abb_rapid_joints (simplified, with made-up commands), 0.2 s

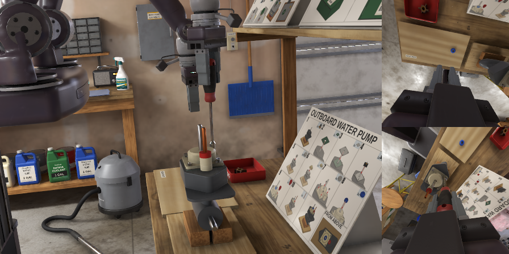R joints -18 21 22 92 -1 47 -116, 446 -62 396, -1 -2 -100, 70 71 -2, 31. L joints -1 10 63 72 0 34 1, 437 186 284, 1 0 -100, 0 -100 0, 19. Torso joints 997. Base. Camera 267 -1110 533, 12 97 -23, 99 -14 -7
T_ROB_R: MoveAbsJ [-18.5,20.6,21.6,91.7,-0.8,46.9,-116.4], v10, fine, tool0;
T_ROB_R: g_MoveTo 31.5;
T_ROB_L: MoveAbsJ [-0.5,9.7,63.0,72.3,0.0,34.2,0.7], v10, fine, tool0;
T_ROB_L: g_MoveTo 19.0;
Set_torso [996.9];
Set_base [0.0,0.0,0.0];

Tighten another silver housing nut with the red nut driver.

T_ROB_R: MoveAbsJ [-18.5,21.0,21.7,91.6,-0.8,46.7,-116.4], v20, fine, tool0;
T_ROB_R: g_MoveTo 0.3;
Set_base [0.2,-0.1,0.0];
